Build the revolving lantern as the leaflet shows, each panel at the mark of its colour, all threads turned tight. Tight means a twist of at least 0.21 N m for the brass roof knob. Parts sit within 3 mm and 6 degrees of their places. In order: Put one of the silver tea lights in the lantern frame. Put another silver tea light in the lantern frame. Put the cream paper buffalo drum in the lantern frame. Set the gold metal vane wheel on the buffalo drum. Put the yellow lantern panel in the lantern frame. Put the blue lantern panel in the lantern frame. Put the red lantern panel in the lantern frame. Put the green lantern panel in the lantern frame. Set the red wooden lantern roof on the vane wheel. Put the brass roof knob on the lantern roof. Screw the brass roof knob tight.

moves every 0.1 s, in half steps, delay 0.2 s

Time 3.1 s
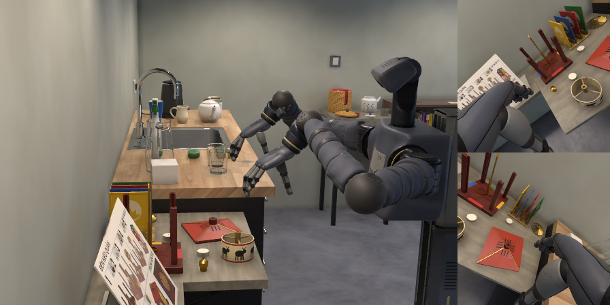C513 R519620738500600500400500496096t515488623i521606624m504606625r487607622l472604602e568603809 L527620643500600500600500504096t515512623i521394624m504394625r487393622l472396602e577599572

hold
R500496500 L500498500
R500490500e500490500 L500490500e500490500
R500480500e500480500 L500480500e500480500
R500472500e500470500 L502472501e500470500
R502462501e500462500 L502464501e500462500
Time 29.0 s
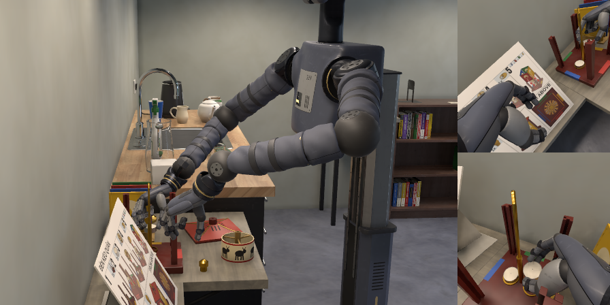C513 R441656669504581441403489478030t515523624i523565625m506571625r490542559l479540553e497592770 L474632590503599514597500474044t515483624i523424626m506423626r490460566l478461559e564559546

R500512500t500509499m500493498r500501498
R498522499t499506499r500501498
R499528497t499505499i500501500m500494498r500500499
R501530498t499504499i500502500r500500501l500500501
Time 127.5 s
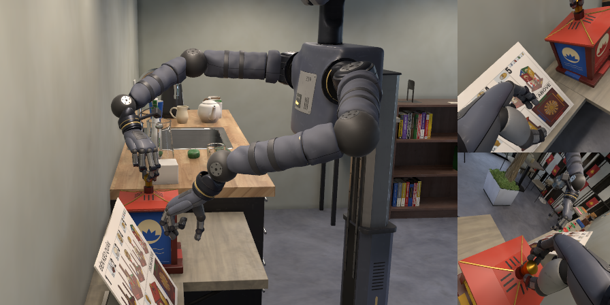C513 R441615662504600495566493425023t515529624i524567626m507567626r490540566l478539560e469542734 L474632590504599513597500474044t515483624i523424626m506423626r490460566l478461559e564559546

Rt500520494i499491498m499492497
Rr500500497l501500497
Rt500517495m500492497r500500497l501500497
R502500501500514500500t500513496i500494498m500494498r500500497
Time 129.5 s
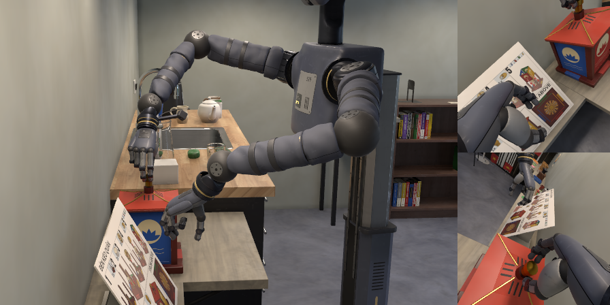C513 R442615662500600493496493400034t515522624i524571625m506572625r491540561l478539555e472526748 L474632590504599514597500474044t515483624i523424626m506423626r490460566l478461559e564559546

R496500499500412500500t500504500i499496500m500495500r500500502l501500502
R496500499500402500500t500507500i499491500r500500502
R499500497500406500500t500504500m500495500
R501500496502426501500t500503500i500502500m500495500
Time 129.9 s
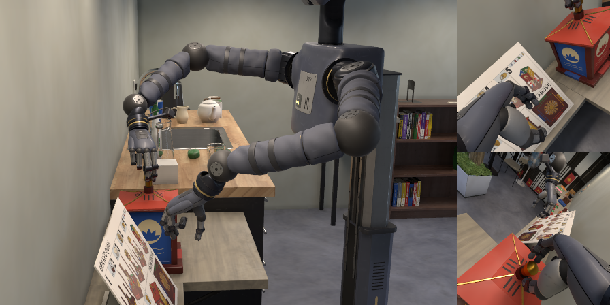C513 R441615662503600493540493409033t515522624i524571625m506571625r490540565l478539559e470537744 L474632591503599513597500474044t515483624i523424626m506423626r490460566l478461559e564559546

R502500501502450501500t500503500m500495500
R501500503500476500500t501503500i500498500m500499500
Rt501509498i500493499m500498498r500500497l500501498
R501500503t501514496i499490498m500495497l500500497
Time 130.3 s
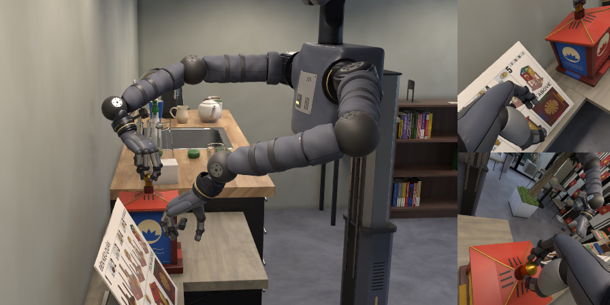C513 R441615662505600496582493443025t515527624i524568625m506564625r490540566l479539560e470545726 L474632590504599514597500474044t515483624i523424626m506423626r490460566l478461559e564559546

R501500503502504501500t501512496i499493498r500500497l501500497
R501498503502518501500t501513496i499493498m500494497r500500497l501500497
R501498503500540500500t501515496i499492498m500493497r500500497e497476550 Le500500500
R503498503500568500500t501511497i499494498m500495498r500500497l500500498
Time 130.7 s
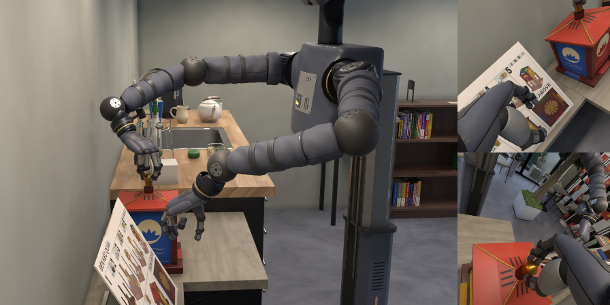C513 R441616662506600496583493445021t515529624i524565625m506565625r490540563l479539557e470546725 L474632590504599514597500474044t515483624i523424626m506423626r490460566l478461559e564559546

R503498503500588500500t502511497i499494499r500500497l500500498
R503498503498596499500t503512497l500501498
R503498503498594499500t503509498i499496499m500496499l500500499
R504498501497574501500t501503499i500499499m500498499r500500501l500500501
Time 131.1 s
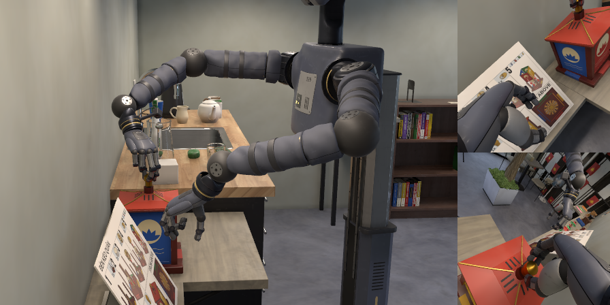C513 R441616662503600495551494414021t513529624i524565625m506565624r490540560l479539554e470539740 L474632590504599514597500474044t515483624i523424626m506423626r490460566l478461559e564559546

R504498501499546502500t500499500i500501500m500501500
R502498501500506500500t500497500i500502500m500502500
R500498500500468500500t500496500i500503500m500503500
R497502501500434500500t500496500i500504500m500503500
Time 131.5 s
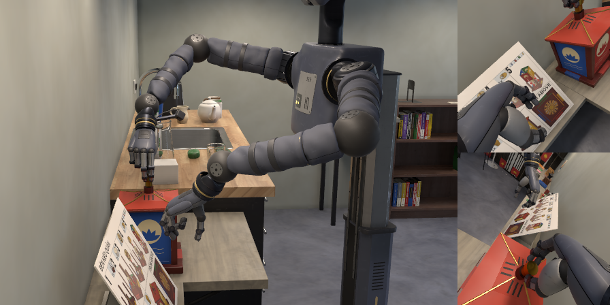C513 R442615662500600493500493400023t513528624i524566625m506567625r490540560l478540554e472528749 L474632590504599514597500474044t515483624i523424626m506423626r490460566l478461559e564559546

R496502501500412500500t502504500i500496500m500496500r500500506l501499505
R496502499500404500500t502504501i500496501m500496501
R499500496500406500500i500496500m500499500l500500504
R501500498500426500500t501503501i499501500m500502500
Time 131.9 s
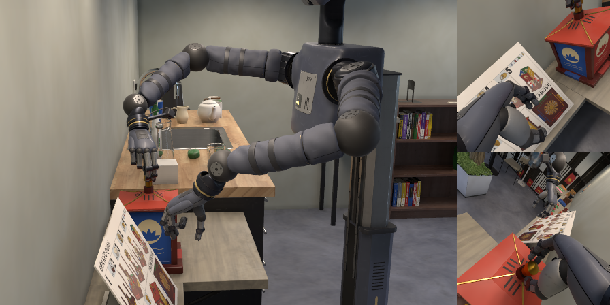C513 R441615663503600494540493409028t513525624i524568625m506569625r490540561l479539555e470538744 L474632591503599513597500474044t515483624i523424626m506423626r490460566l478461559e564559546

R502498501503450499500t501505499i499496499m500497499
R501498503502476501500t501513496i499493498m500492498r500500498l500501498
R502500501500492500500t501519493i499488497m500489496r500500497l501500497
Rt501520493i499490497m500492497l501501497
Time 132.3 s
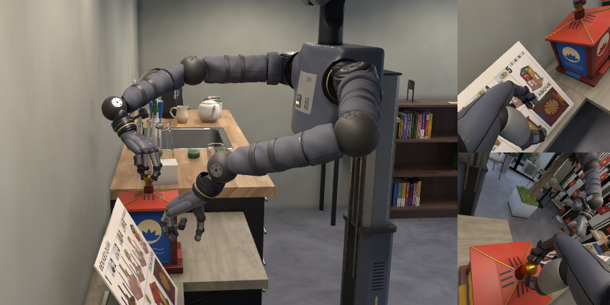C513 R441615662506600496582493443024t515528625i524567626m506567625r490540566l478539559e470546726 L474632590504599514597500474044t515483624i523424626m506423626r490460566l478461559e564559546

R501498503502504501500i498489497m500491497r500500497l501501498
R501498503502520501500i498490497r500500497l500500498
R501498503500540500500t502520494l500500498e496476552 Le500500500
R501498503500566500500m499491497r500500497l500500498
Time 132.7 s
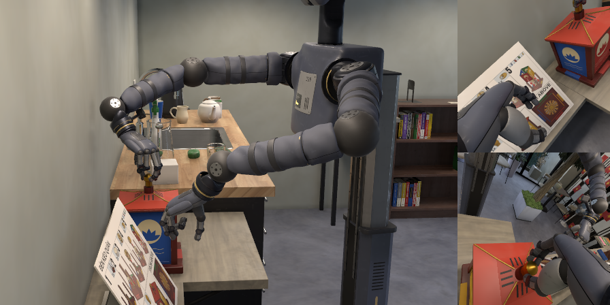C513 R441616662506600496583493445020t515529624i524564625m506565625r490540562l479540556e470546725 L474632590504599514597500474044t515483624i523424626m506423626r490460566l478461559e564559546

R501498503500588500500
R503498503500598500500t503519494r500501497l500501498
R503498503499594502500t502513496i499493498m500494498r500500499
R504498501497574501500t501504499i500498499m500498499r500500501l500500501
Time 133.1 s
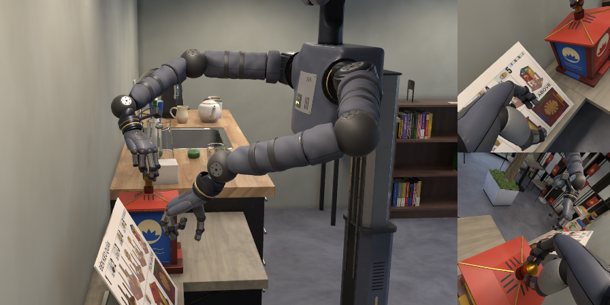C513 R441616662504600495551493414020t515529624i524564625m506564625r490540559l479540554e470540740 L474632590504599514597500474044t515483624i523424626m506423626r490460566l478461559e564559546

R502498501498550499500t500499500i500501500m500501500
R501498503500526500500t501498500i500502500m500502500
Rt501497500i500503500m500503500
Rt501496500i500504500m500504500
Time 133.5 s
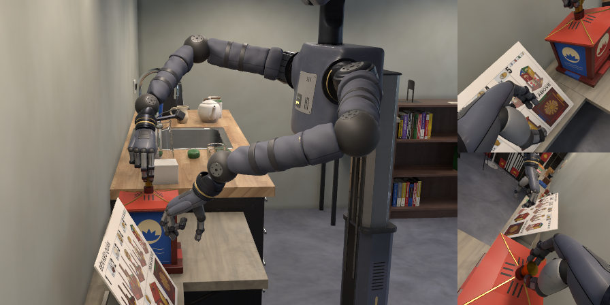C513 R442616662500600493499493400023t514528624i524565625m506566625r491540559l478541554e472529749 L474632590504599514597500474044t515483624i523424626m506423626r490460566l478461559e564559546

Rt500495500i500506500m500506500r500500502l500500502
Ri500504500m500504500r500500504l500500503
Rr500500504
R501500498500488500500r499501503
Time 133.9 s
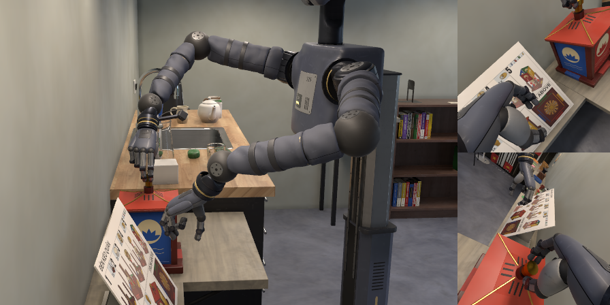C513 R442615663500600493495493400032t515524624i524570625m506571625r491540560l478540554e472527749 L474632590504599514597500474044t515483624i523424626m506423626r490460566l478461559e564559546

R501500498500470500500r500500502l500500502
R497502501500444500500r500500502
R496502501500418500500t501502500i500499500m500498500l501499502
R496502499500406500500t501505500i500495500m500490500e486556427
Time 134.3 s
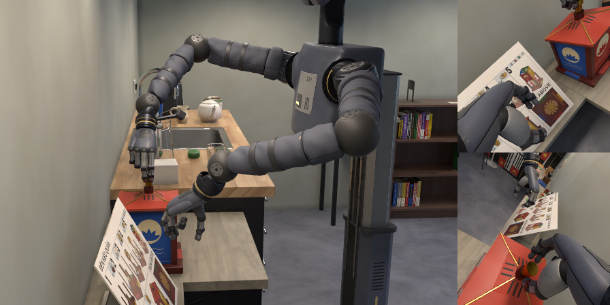C513 R442615662500600493505493400036t514522624i524572625m506573625r490541564l478540557e472530749 L474632590503599514597500474044t515483624i523424626m506423626r490460566l478461559e564559546

R499500497501402498500m500493500
R501498496501418498500t500504500i500495500m500495500
R503500499500440500500t500504500i500495500m500500499
R501498503500466500500i500495500
